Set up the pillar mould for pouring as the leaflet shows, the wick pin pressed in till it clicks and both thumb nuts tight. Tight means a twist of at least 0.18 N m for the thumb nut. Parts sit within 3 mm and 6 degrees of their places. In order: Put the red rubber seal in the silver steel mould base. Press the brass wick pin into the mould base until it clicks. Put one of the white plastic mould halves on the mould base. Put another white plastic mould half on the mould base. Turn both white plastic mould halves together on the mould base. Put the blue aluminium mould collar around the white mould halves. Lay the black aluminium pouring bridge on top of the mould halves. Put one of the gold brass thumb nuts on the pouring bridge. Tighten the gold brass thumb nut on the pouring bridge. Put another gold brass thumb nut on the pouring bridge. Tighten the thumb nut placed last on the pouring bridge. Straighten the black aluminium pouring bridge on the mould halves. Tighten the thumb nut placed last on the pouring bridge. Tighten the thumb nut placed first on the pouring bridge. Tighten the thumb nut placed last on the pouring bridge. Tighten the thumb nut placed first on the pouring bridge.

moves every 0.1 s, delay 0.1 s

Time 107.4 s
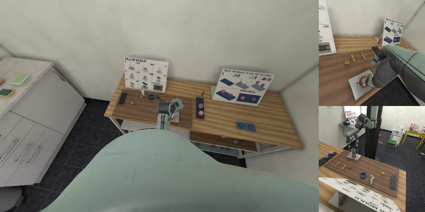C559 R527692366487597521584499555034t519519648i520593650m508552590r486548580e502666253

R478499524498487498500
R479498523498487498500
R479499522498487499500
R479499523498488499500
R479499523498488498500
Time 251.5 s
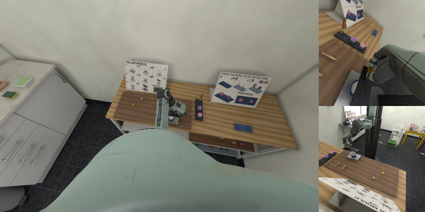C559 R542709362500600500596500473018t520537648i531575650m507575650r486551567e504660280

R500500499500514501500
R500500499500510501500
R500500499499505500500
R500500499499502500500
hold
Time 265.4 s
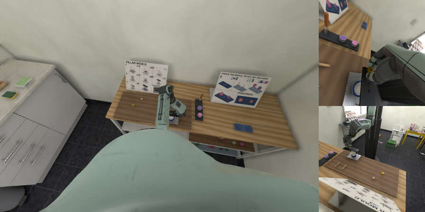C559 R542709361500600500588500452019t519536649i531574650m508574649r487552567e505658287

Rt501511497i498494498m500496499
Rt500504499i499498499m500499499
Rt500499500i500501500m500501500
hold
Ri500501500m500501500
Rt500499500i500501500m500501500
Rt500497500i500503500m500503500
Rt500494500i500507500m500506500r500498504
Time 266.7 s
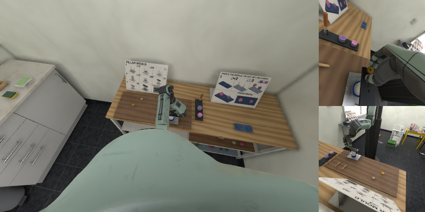C559 R542709361500600500588500452034t519529649i531582650m508582649r487549577e505658287

R500500500500490500500r500500502
R500500500500486500500
R500500499500483500500
R500500499500482500500
R500500499500482500500
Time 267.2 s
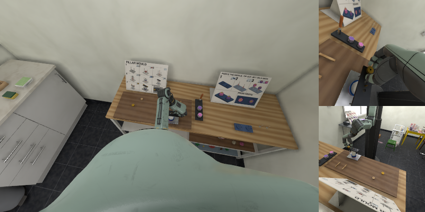C559 R542709361499600499597500476033t520530649i531582650m508582649r487549579e504660281

R500500500501481500500
R500500500501481500500
R500500500500482500500
R500500499500482500500
R500500499501481500500
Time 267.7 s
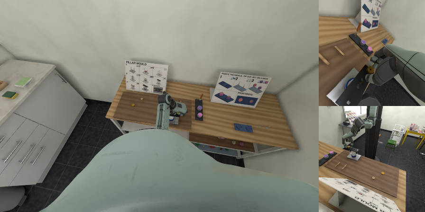C559 R542709362500600499599501511033t520530649i531582650m508582649r487549579e504663271

R500500499501481500500
R500500500501482500500
R500500500501482500500
R500500500500482500500
R500500500500481500500
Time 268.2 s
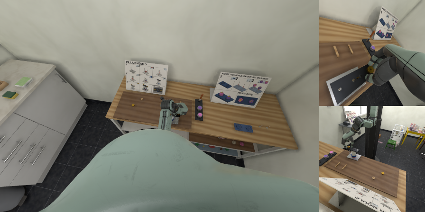C559 R542709362500600499589501546033t520530649i531582650m508582649r487549579e504665261

R500500499501481500500
R501500499501482500500
R501500499501482500500
R500500500500482500500
R500500500500482500500
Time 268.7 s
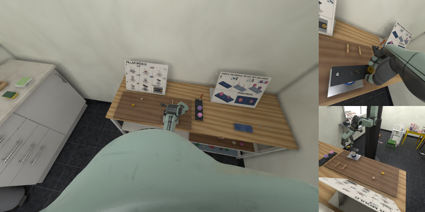C559 R543709361500600500567500574033t520530649i531582650m508582649r487549579e503666254

R500500500501481500500
R500500500501481500500
R501500500500482501500
R501500500500482501500
R501500500500481500500
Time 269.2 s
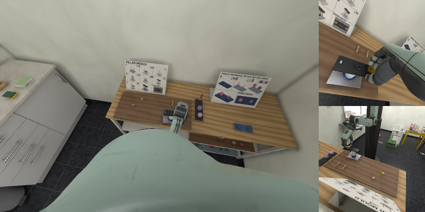C559 R543709362500600500536500593033t520530649i531582650m508582649r487549579e504666253

R501501500500481500500
R500500500500482500500
R500499500500482500500
R500499500500481500500
R500500500500481501500
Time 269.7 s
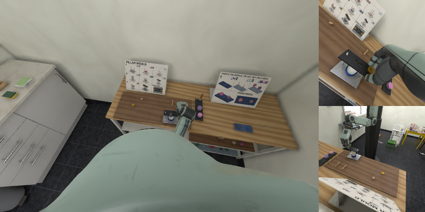C559 R543709362501600500501500600033t520530649i531582650m508582649r487549579e506666256

R500500500500482501500
R501499501500482500500
R500500500500481500500
R501500500500481500500
R501501500499482500500
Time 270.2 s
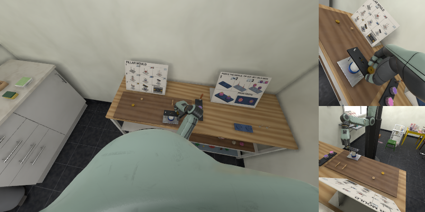C559 R543709362500600501465500594033t520530649i531582650m508582649r487549579e511664262

R501501500499482500500
R501500501500481501500
R500500501500481501500
R500499500499482500500
R500499500499482500500
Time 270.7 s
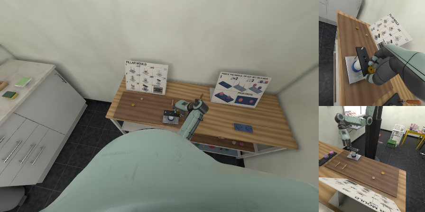C559 R543709362500600501434500575033t520530649i531582650m508582649r487549579e518662271

R500500501500482500500
R500501500500482500500
R500500500500481500500
R500499501500481500500
R500499501499482500500
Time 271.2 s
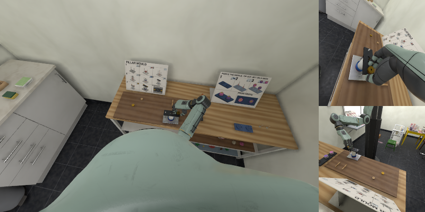C559 R543709362500600501412500547033t520530649i531582650m508582649r487549579e524658280

R500500500499482500500
R500500500500481500500
R499499500500481500500
R499499500499483500500
R500500500499485500500
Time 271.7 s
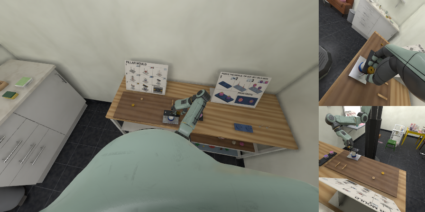C559 R542709362500600501401500513033t520530649i531582650m508582649r487549579e528653289

R500500501500489500500
R500500501500493500500
hold
hold
hold
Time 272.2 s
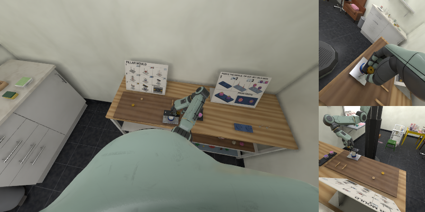C559 R542709362500600500400500498033t520530649i531582650m508582649r487549579e529650294

Rt500504500i500497500m500497500
Rt500508500i500493500m500494500
Rt500510500i500490500m500491500
Rt500505500i500495500m500496500
Rt500501499i500499499m499500500
Rt500507498i499497499m500498499r500500499
Rt501513496i499494498m500495498r500500496
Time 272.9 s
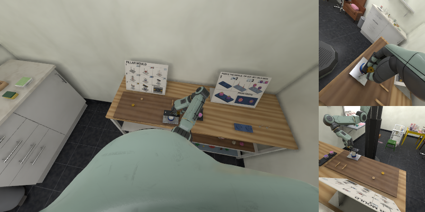C559 R542709362500600500400500498022t520536649i531576650m508576650r487549579e530650294

Rt501516495i499492498m500493497
R500500500500501500500r500500496
R500499500500504500500t502515496i499492498r500500497
R500499499500508500500r500500497
R499499499500512500500r500501497
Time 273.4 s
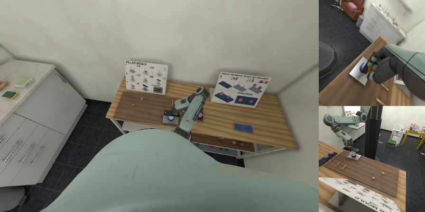C559 R542709362500600500400500503019t519538648i531575650m508576649r487549574e529651293

R499499499500515500500
R500500499500517500500r500501497
R500500499500518500500
R499499499500519500500r500501497
R499499499500519500500
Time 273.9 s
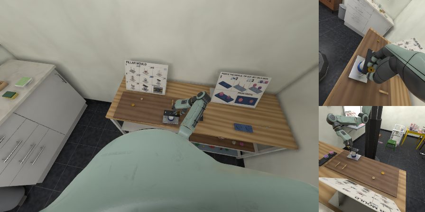C559 R542709362500600500406500533019t519537649i531575650m508576649r487550569e527655286

R500500499501519500500
R500500499501519500500
R499500499500519500500
R499500499500518500500
R500500499500518500500
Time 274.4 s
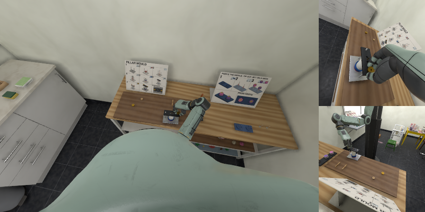C559 R543709362500600500424500565019t519537649i531575650m508576649r487551568e522660277

R500500499500519500500
R500500499500519499500
R500500499500519499500
R500500499501519500500
R500500499501518500500
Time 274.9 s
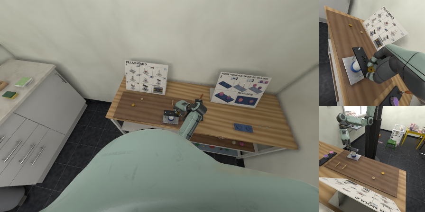C559 R543709362500600500452500587019t519538649i531575650m508576649r487551568e516663268

R500500499500518499500
R500500500500519499500
R500500500500519500500
R500500500500519500500
R500500500500519499500
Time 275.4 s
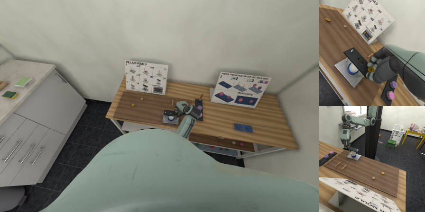C559 R543709362499600500486500599019t519538649i531575650m508576649r487551568e509665260

R500500499500518499500
R500500499500518500500
R500500499500519500500t503515496i498491497m500493497r500501499
R500500499500519499500
R500500499500518499500
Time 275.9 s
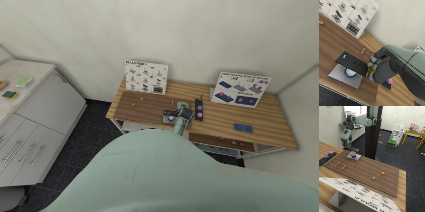C559 R543709362500600500522500598018t520538649i531576650m508576649r487551567e505666254

R499500499500518500500
R499500500500519500500
R500500500500519500500
R500500499500519500500
R500500499499519500500
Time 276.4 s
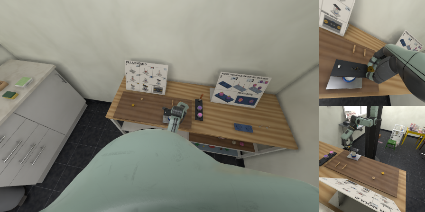C559 R543709362500600500555500584018t521538649i531576650m508576649r487552567e503666253

R500500500499518500500
R500500500500518500500
R500500499500519500500
R500500499499519500500
R500500500499518500500t500514496m499494498
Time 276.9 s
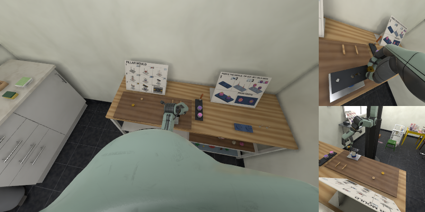C559 R543709361499600500581500559018t521538649i531576650m508575649r487552567e503666256

R500500499499518500500
R500500499500519500500
R500500499500519500500
R500500499499518500500
R500500499499518500500
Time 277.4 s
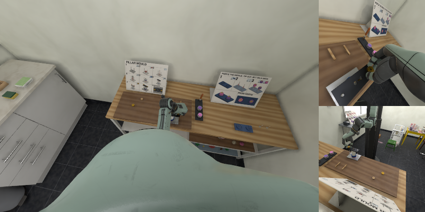C559 R542709361499600501596500526018t521538649i531576650m508575649r487552567e504665263

R500500499499519500500
R500500499499519500500
R500500499499519500500
R501500499499519500500
R501500499499518500500
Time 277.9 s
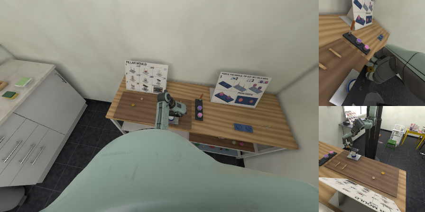C559 R542709361500600500600500490018t521538649i531576650m508575649r487552567e504662274

R501500499499518501500
R500500499500518501500t499515495
R500500499500516500500
R500500499499513500500
R500500499499510501500
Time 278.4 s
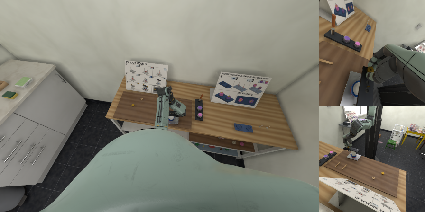C559 R542709361500600500591500459019t520537649i531575650m508575649r487552567e505659284

R500500499500506501500
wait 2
Rt501512497i499494498m500496499
Rt500504499i500498499m500499499
Rt500499500i500501500m500501500
hold
Ri500501500m500501500
Rt500499500i500501500m500501500
